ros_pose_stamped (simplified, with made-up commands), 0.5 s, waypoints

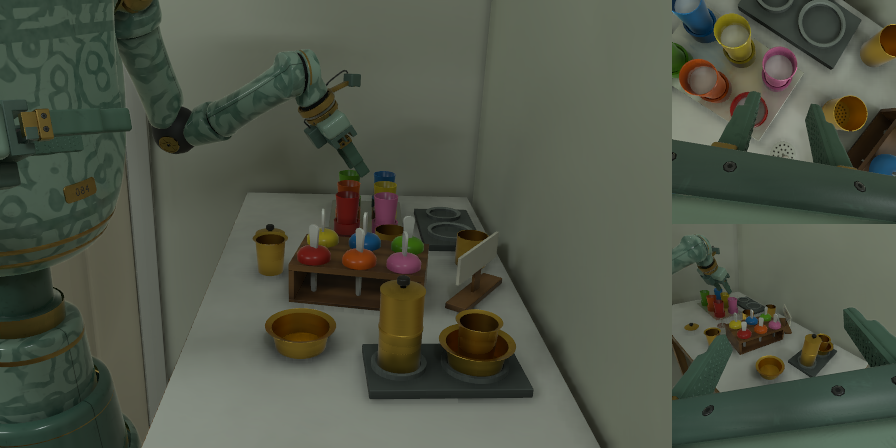R 352 -190 1169, 43 90 -7, 86 -38 35, 110. L 379 460 975, 40 39 -83, 68 -73 -2, 46. Base. Camera 825 -706 1326, -36 86 -35, 92 39 2
right_pose: {position: {x: 0.3516, y: -0.1897, z: 1.1685}, orientation: {x: -0.540, y: -0.493, z: -0.632, w: 0.256}}
right_gripper: {position: 0.1100}
left_pose: {position: {x: 0.3788, y: 0.4602, z: 0.9751}, orientation: {x: -0.891, y: -0.347, z: -0.269, w: 0.113}}
left_gripper: {position: 0.0459}
base: {forward: 0.0000, left: 0.0000, turn_left: 0.000}

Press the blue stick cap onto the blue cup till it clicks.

right_pose: {position: {x: 0.3517, y: -0.1901, z: 1.1686}, orientation: {x: -0.540, y: -0.494, z: -0.632, w: 0.256}}
left_pose: {position: {x: 0.4581, y: 0.2955, z: 0.9786}, orientation: {x: -0.953, y: -0.086, z: -0.289, w: 0.028}}
left_gripper: {position: 0.0399}
base: {forward: -0.0001, left: 0.0000, turn_left: 0.000}
